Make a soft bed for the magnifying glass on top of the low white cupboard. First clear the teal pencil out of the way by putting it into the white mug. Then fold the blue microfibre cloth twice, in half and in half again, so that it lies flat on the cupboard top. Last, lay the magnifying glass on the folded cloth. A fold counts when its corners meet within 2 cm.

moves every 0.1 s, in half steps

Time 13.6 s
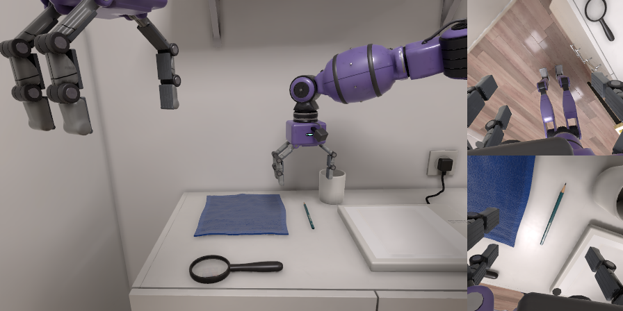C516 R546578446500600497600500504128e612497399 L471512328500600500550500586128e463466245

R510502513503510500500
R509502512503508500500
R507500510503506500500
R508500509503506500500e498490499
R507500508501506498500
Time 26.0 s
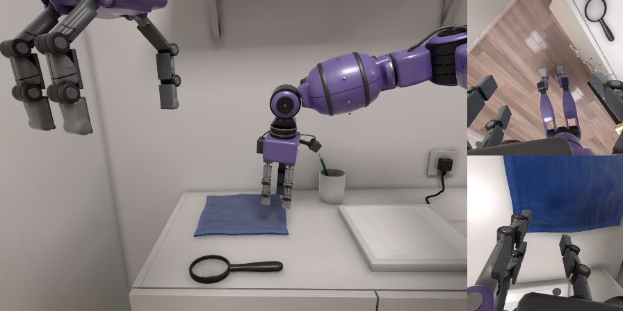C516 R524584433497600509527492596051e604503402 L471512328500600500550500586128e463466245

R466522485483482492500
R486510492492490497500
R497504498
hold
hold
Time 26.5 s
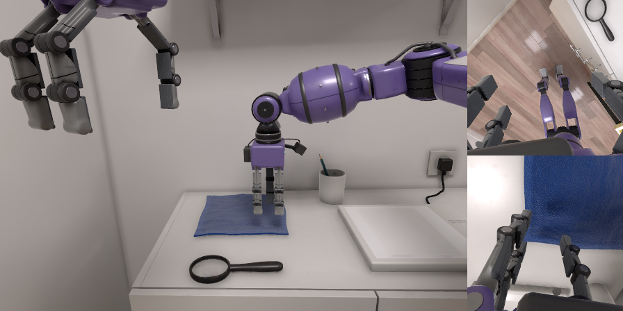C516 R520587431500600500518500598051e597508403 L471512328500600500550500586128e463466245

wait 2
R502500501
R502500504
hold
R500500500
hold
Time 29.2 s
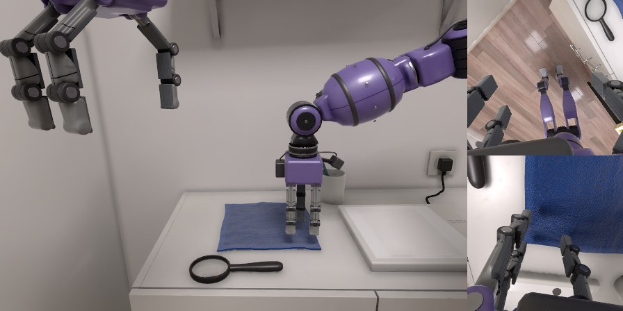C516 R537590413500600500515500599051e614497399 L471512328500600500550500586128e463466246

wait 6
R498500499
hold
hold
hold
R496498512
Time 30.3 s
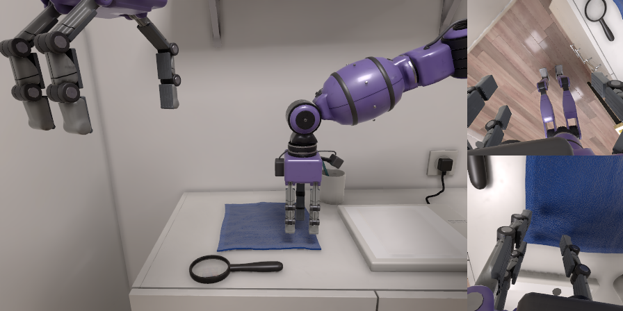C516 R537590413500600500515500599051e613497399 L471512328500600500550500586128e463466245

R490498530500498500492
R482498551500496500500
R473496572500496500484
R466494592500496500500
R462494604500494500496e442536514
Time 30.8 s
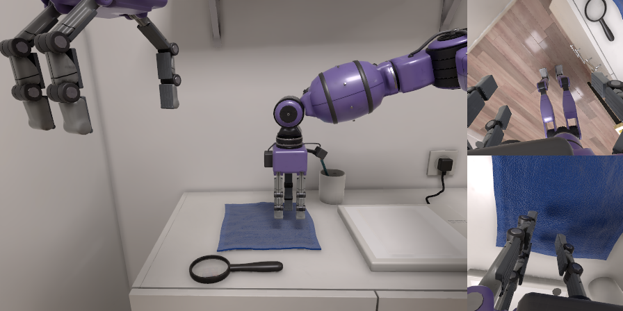C516 R531589429500600500512500599035e606503402 L471512328500600500550500586128e463466245

R460492610502492501500e430532513
R460492610503492500500e424540508
R464494598e419538505
R472496581503496500500
R479494559
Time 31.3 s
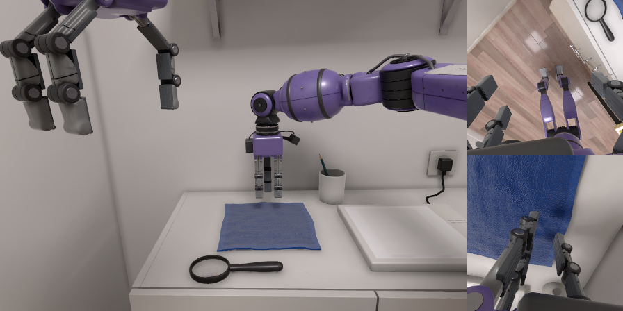C516 R521587457500600499506501600031e584513404 L471512328500600500550500586128e463466245

R488498536504498501500
R495500516
R498500506
hold
hold
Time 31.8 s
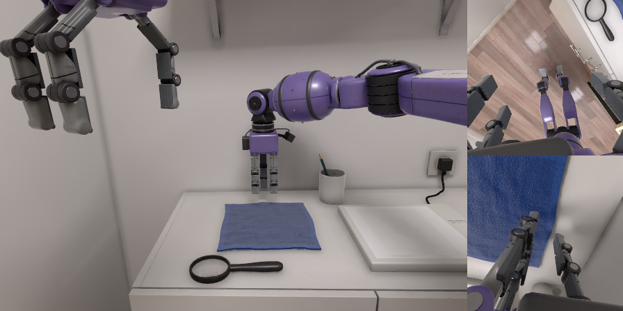C516 R519587462500600500505500600031e579515403 L471512328500600500550500586128e463466245

R500512503
R501524506
R501538508
R500546510
R500544507
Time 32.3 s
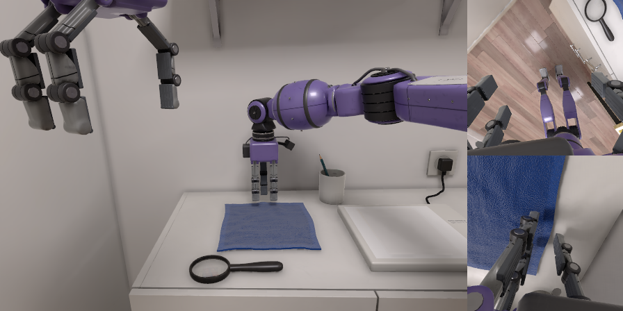C516 R519594463500600500505500600031e577520403 L471512328500600500550500586128e463466246

R500534503
R500522500
R500514497500500500490
R499508494
R500506490500500500481
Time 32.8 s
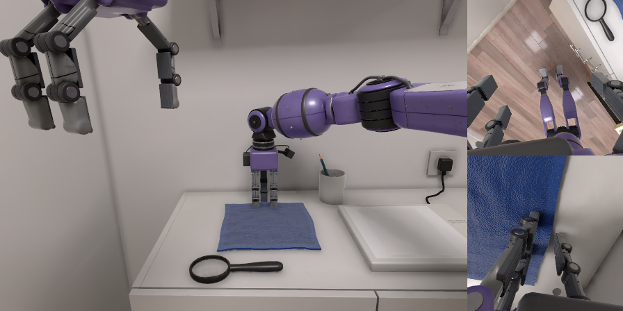C516 R519600463500600500505500600030e575522402 L471512328500600500550500586128e463466246

R498506489
R498506489500500500469
R500504490
R500504490
R499502492
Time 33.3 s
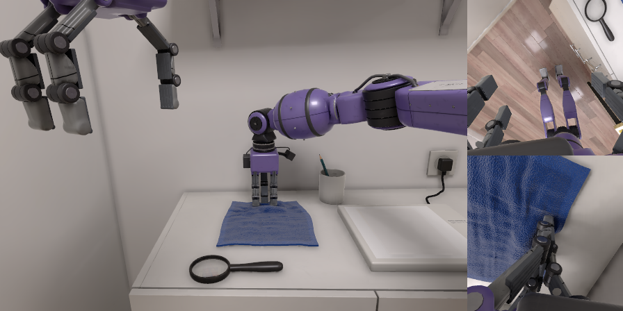C516 R519600460500600500505500600000e579522403 L471512328500600500550500586128e463466246

R500498493
R500488490504500498500
R498476489508500499500
R500462487513500500500
R501454486514500501500
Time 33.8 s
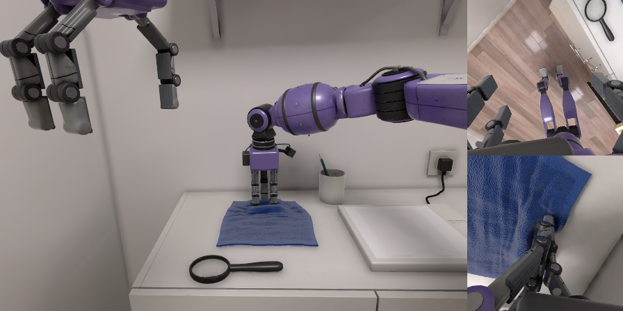C516 R519595458501600507505493600000e585517404 L471512328500600500550500586128e463466246

R500462487512498501500
R499474492507500500500e514478501
R500488497503500500500e506484499
hold
hold
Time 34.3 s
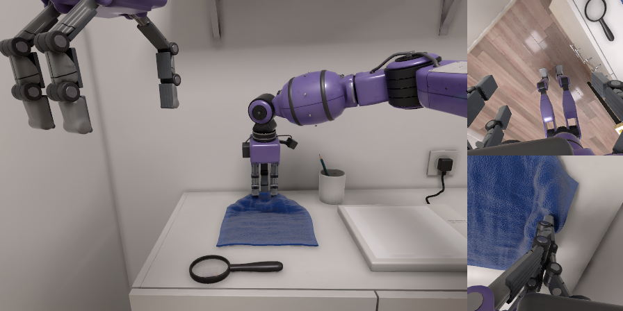C516 R519589456500599514504486599000e589512404 L471512328500600500550500586128e463466246

hold
hold
hold
R498490489504500498500
R498480476510500500500
R498466459516500499500
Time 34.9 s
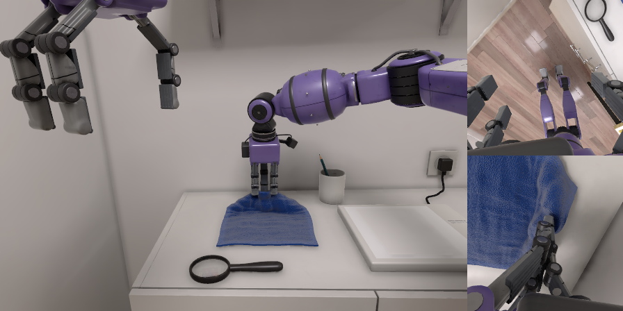C516 R519587453501599517504483598000e591510404 L471512328500600500550500586128e463466246

R497458443521500498500
R495460434523500500500
R497470428521500498500
R496482425521500498500
R495494424521500498500
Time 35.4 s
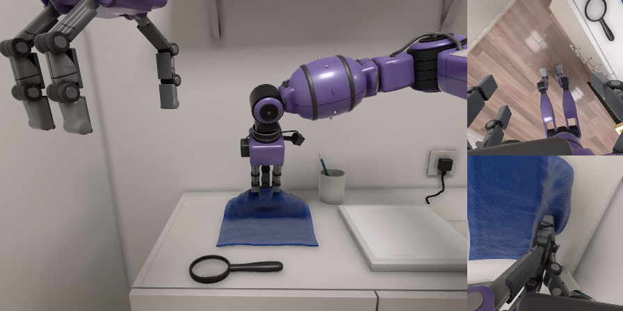C516 R518578434501592538504462592000e599503403 L471512328500600500550500586128e463466246

R496506422521500498500
R496518422521500498500
R495530429523500500500
R495540436523500500500e455536504
R497546450520502497500e450538503
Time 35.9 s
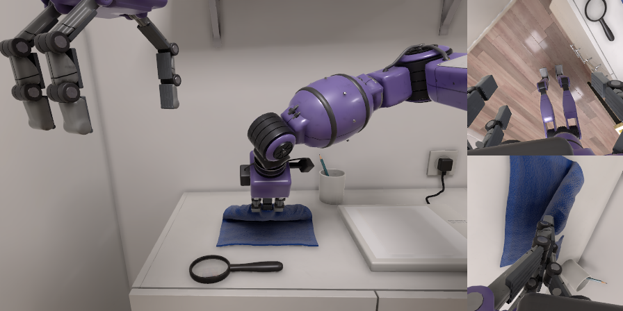C516 R517584414502582558504442581000e592509404 L471512328500600500550500586128e463466246

R496546465518502499500
R498546476516500499500
R500542483514500498500
R501534488511500498500
R499522492508500499510
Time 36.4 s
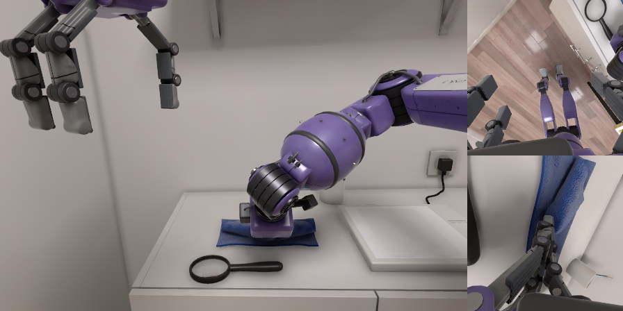C516 R516595408503572569504430572000e582520403 L471512328500600500550500586128e463466246

R501510498
R501500506500500500522
R501492508
R500490507500500500528
R499492504
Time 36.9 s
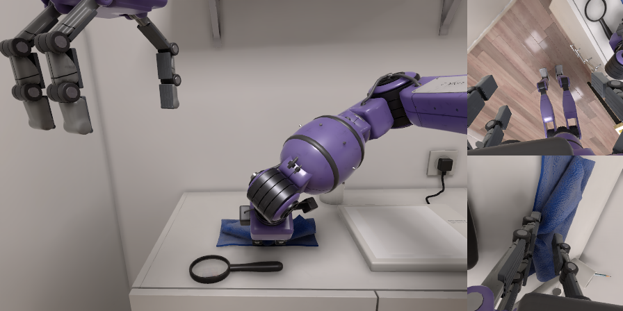C516 R516595408503571571503429571028e582521403 L471512328500600500550500586128e463466245

R498492499
R499490482
R499488464
R499482462493500500500
R498472469483500500500
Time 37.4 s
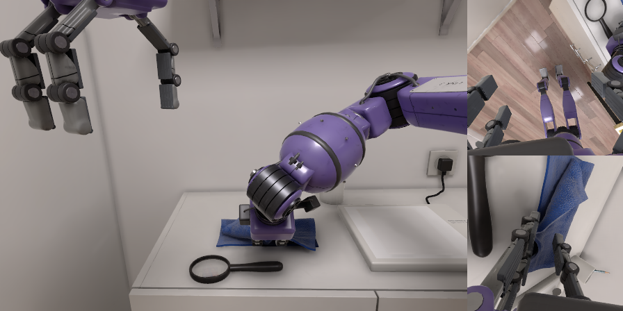C516 R516592403503572569503431572028e581520403 L471512328500600500550500586128e463466246

R500462483474500501500
R501456496469500502500
R500454497466500502500
R500456497466500502500e538448499
R500466497474500501500
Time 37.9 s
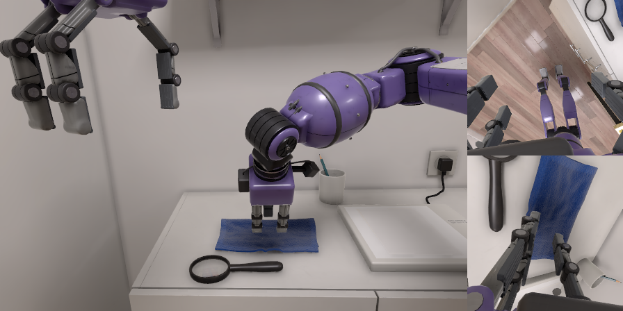C516 R516580400502589546504454589028e590508404 L471512328500600500550500586128e463466245

R498476499483500500500
R498488499492500501500
R500496500
R502500501500500500500
hold
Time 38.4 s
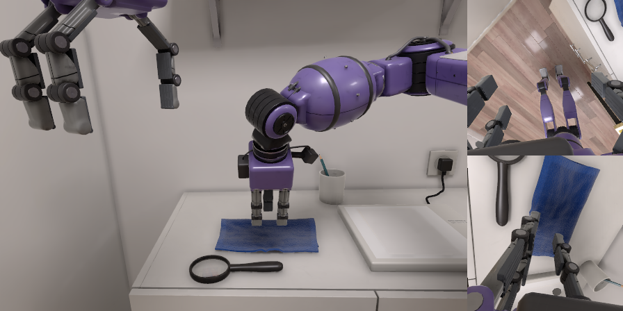C516 R516577399502592538504462592028e593505403 L471512328500600500550500586128e463466246

hold
R500502500500492497500
R499504502498478493500
R500506503495462486500
R500506503494446478500
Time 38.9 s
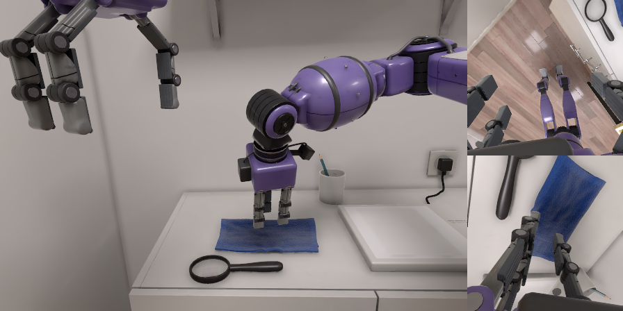C516 R516578400501593536481465591028e594505403 L471512328500600500550500586128e463466246

R500508503492430474500
R499510504490420473500
R501510506490416473500
R500510503492414474500
R499510504492414474500e506490499
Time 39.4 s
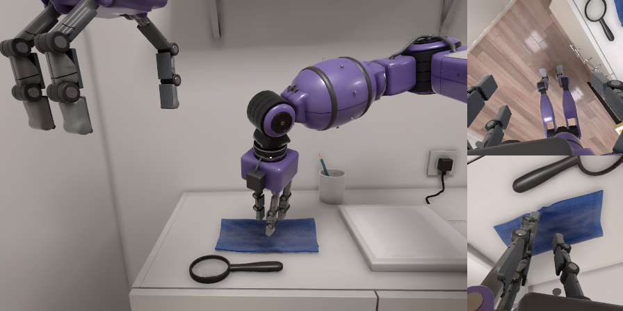C516 R516581401500596529415485550028e596504403 L471512328500600500550500586128e463466245

R499510504491414476500
R499510504491414478500
R502512504491412478500
R499510504492412481500
R499508504492412481500
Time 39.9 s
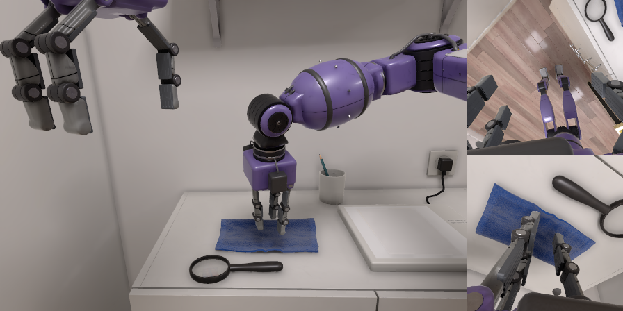C516 R516584402500598520405506470028e597504403 L471512328500600500550500586128e463466245

R499510504492412484500
R499510504491412486500
R501510506492410487500e501492498
R499510504491412488500e503494500
R499508504493422490500
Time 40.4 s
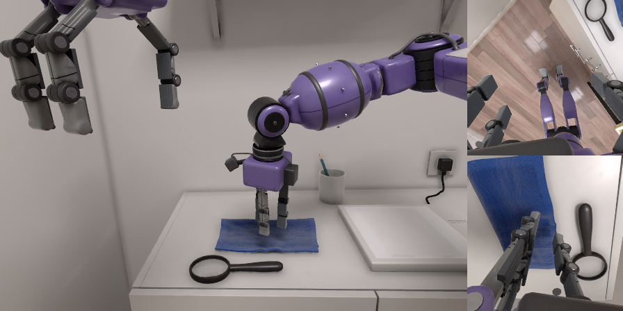C516 R516586403500599511461510409028e597503403 L471512328500600500550500586128e463466246

R500508503493434492500
R500506503496454495500
R502504501498472496500
R500502500498486499500
hold
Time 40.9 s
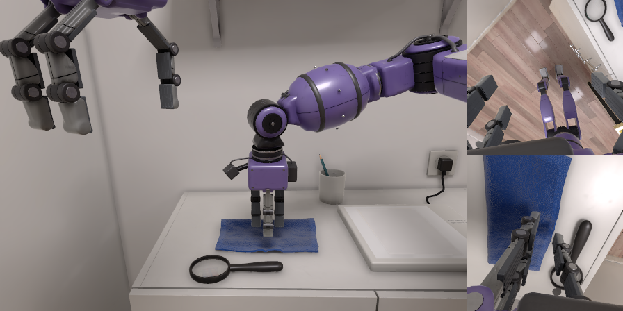C516 R516588404500600508492508401028e597504403 L471512328500600500550500586128e463466246

R500500500500500500500
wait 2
R500510497
R501524496
R502538494
R499542494
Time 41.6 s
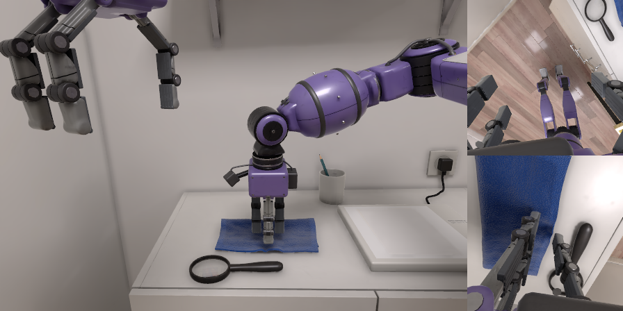C516 R516592403500600508492508401028e596506403 L471512328500600500550500586128e463466246

R501538496
R501530498
R499520502
R499512504500500500490
R501506506
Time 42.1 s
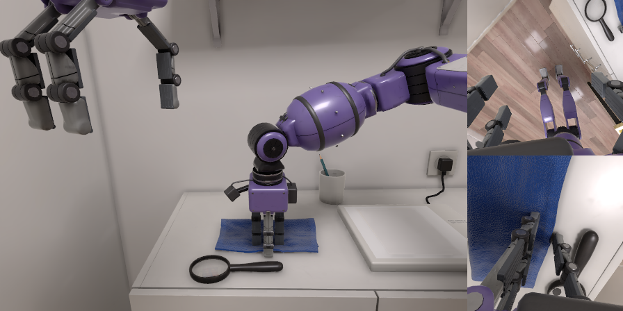C516 R516600403500600508492508401028e594509404 L471512328500600500550500586128e463466246

R501504508500500500490
R502504511
R502504511
R502504511500500500490
R500504510500500500491
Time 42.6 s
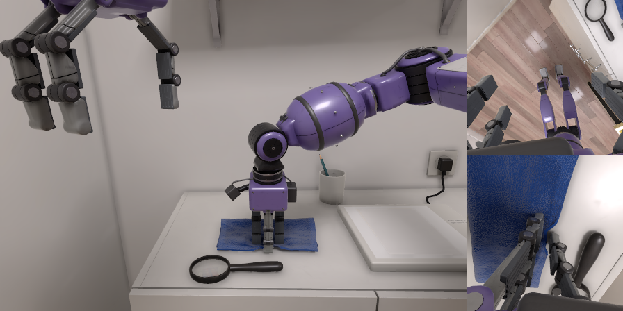C516 R516600405500600509492509401012e595509404 L471512328500600500550500586128e463466246

R500502507500500500494
R501498506501500498500
R502486507508500499495
R501474508514500501500
R501468508518500499500
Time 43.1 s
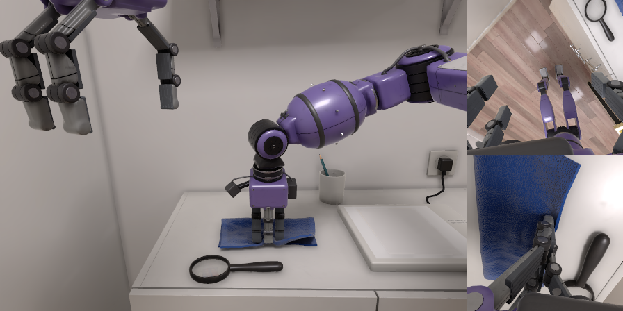C516 R516597407500599515492515401000e595508404 L471512328500600500550500586128e463466246

R502468507524500498500
R501482506530500497500
R501498506532500497500e479506502
R500508503531500496500
R500512503530500497500
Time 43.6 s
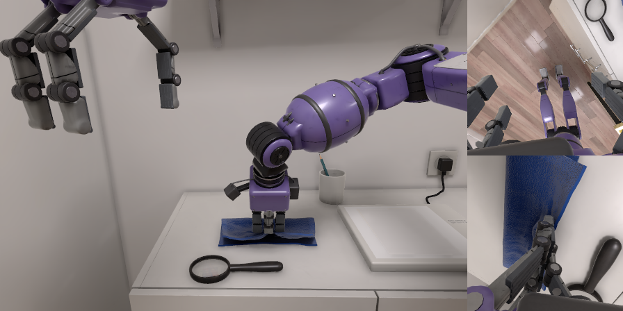C516 R517593409503591541493541409000e591509404 L471512328500600500550500586128e463466246

R500516500520500500500
R498516499510500500510
R502512501503500500508
R502506504500500500518
R501498508
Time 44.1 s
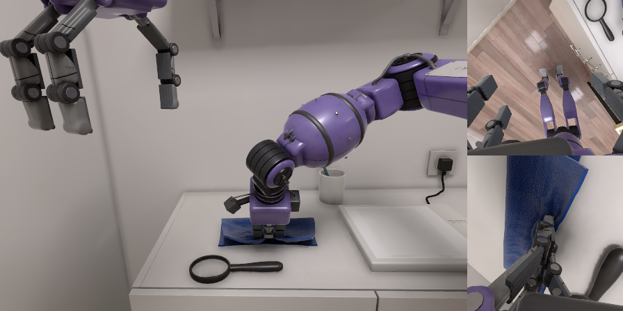C516 R517597409503587550493550414000e589512404 L471512328500600500550500586128e463466245

R500494510500500500528
R500492510
R501492506
R500490490
R499486474
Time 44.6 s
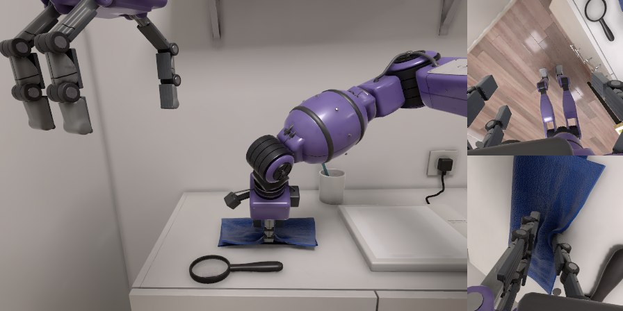C516 R517595410503587550493550414028e590511404 L471512328500600500550500586128e463466245

R496480465496500499500
R496474465490500500500
R498466473482500501500
R500462483472500501500
R498460489466500502500
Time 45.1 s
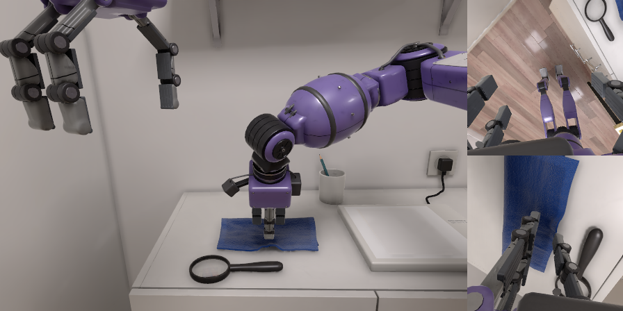C516 R516587402503593537493537408028e592507404 L471512328500600500550500586128e463466246

R499460492466500502500
R499468494473500502500
R498478496483500502500
R500490497492500501500
hold
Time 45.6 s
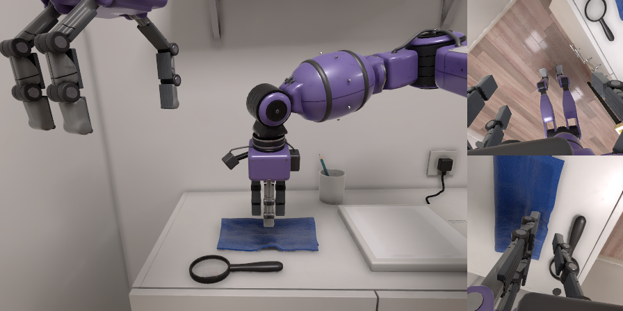C516 R516579401501599517492517402028e597502403 L471512328500600500550500586128e463466245

R500500500
hold
R500502500
R503514502498500499500
R505530506496500499500
R507548510492500501500
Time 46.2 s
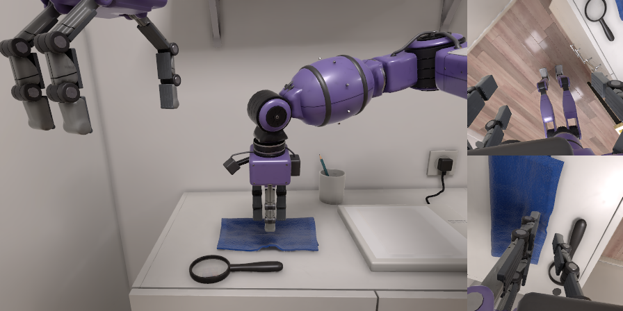C516 R517584402501599515492515401028e597503403 L471512328500600500550500586128e463466245

R510560513489500502500
R510558510492500501500e500508500
R505548506494500501500
R500536503
R500530500500500500497
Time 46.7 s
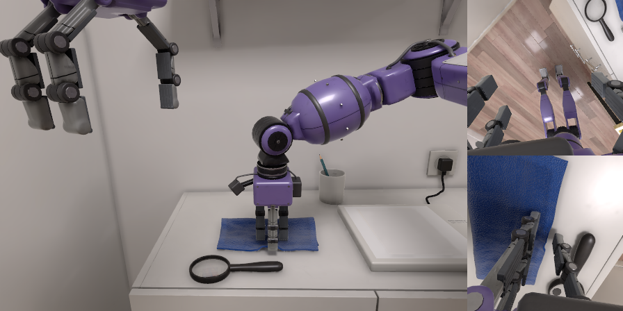C516 R518597403501600508492508401028e597506403 L471512328500600500550500586128e463466246

R502520501
R500510503500500500488
R501504506
R501502508500500500490
R502502511500500500492
